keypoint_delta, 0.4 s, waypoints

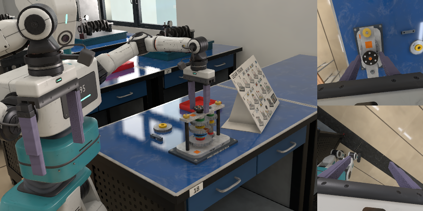R -219 333 675, 0 100 0, -34 0 -94, 128. L 133 542 1428, -1 100 0, -68 0 73, 62. Base. Camera 731, -2 34 94, 100 6 0

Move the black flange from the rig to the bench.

R500500500 L499500500518500482485500517 B500500500
